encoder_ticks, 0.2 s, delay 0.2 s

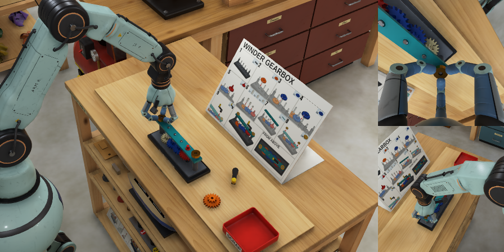R joints 9 23 105 2 45 -106, 461 -73 95, -1 0 -100, -11 99 0, 22, tips 0 -19 131, 16 9 131, -17 10 131. Torso joints 279. Base. Camera -289 -1022 1222, 49 53 -69, 75 -66 2
2149,2313,3239,2069,2559,837,22,0,-19,131,16,9,131,-17,10,131,279,0,0,2048

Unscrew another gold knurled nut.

2151,2312,3238,2072,2560,219,7,0,-16,129,9,5,127,-9,6,127,279,0,0,2048
